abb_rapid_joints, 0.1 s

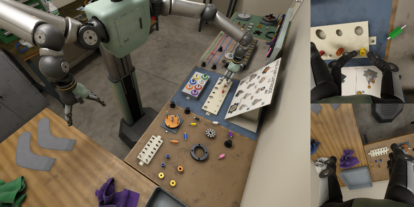R joints 17 131 -13 130 -68 34 36, 324 -455 1268, 0 0 -100, 0 100 0, 126, tips 0 -75 145, 23 74 147, 0 74 147, -23 74 147. L joints 75 47 -98 49 -69 7 4, 583 488 932, -1 -5 -100, 0 100 -5, 23, tips 0 21 145, 23 -103 129, 0 -20 147, -23 -99 132. Torso joints 896. Base. Camera 822 -515 1789, -46 42 -78, 73 68 -6
T_ROB_R: MoveAbsJ [16.9,131.2,-12.7,129.6,-68.2,34.4,35.5], vmax, fine, tool0;
T_ROB_R: g_MoveTo 126.1;
T_ROB_R: Set_thumb [0.0,-75.3,145.1];
T_ROB_R: Set_index [23.0,73.6,146.7];
T_ROB_R: Set_middle [0.0,73.6,146.7];
T_ROB_R: Set_ring [-23.0,73.6,146.7];
T_ROB_L: MoveAbsJ [75.2,47.4,-98.0,49.3,-69.4,7.2,3.5], vmax, fine, tool0;
T_ROB_L: g_MoveTo 23.2;
T_ROB_L: Set_thumb [0.0,21.2,145.0];
T_ROB_L: Set_index [23.0,-102.8,129.1];
T_ROB_L: Set_middle [0.0,-19.7,146.6];
T_ROB_L: Set_ring [-23.0,-99.2,132.2];
Set_torso [895.6];
Set_base [0.0,0.0,0.0];

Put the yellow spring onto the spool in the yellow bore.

T_ROB_R: MoveAbsJ [17.0,131.2,-12.8,129.7,-68.3,34.4,35.5], vmax, fine, tool0;
T_ROB_L: MoveAbsJ [73.9,46.2,-98.3,47.0,-68.2,7.8,2.8], vmax, fine, tool0;
T_ROB_L: g_MoveTo 16.5;
T_ROB_L: Set_thumb [0.0,18.3,144.0];
T_ROB_L: Set_index [23.0,-99.7,131.1];
T_ROB_L: Set_middle [0.0,-15.9,145.6];
T_ROB_L: Set_ring [-23.0,-100.2,131.2];
Set_base [0.0,0.2,0.0];
